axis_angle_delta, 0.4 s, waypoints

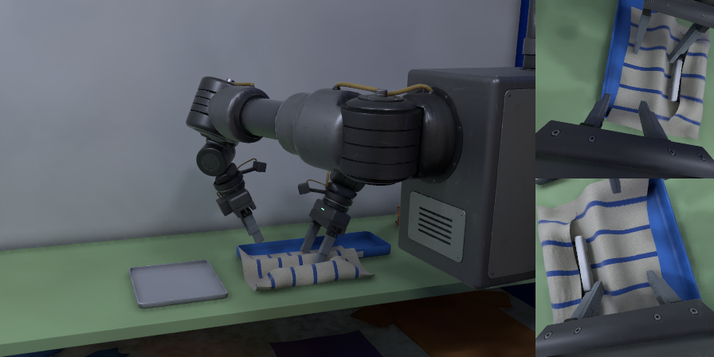R 605 68 20, 5 42 -91, 99 -11 0, 75. L 667 188 66, -5 -42 -90, -99 12 1, 50. Base. Camera -603 712 524, 89 -39 -23, -40 -92 1

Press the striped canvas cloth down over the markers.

right position: -0.7 0.1 -0.2; rotation: 1.00 0.01 0.08 0.4; gripper: 9.4
left position: 0.0 0.0 0.0
base: 0.0 0.0 0.0
